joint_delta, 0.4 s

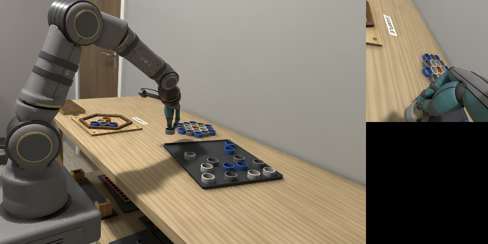R joints 10 13 21 109 22 25 -39, 514 129 60, 1 2 -100, 85 52 2, 0, tips 11 33 105, 18 41 105, 3 44 104. Torso joints 445. Base. Camera -71 -665 374, 60 75 -28, 79 -60 10

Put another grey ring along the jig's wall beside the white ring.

R390454542555454463608500t503510497i500496498m500499500 B500500500
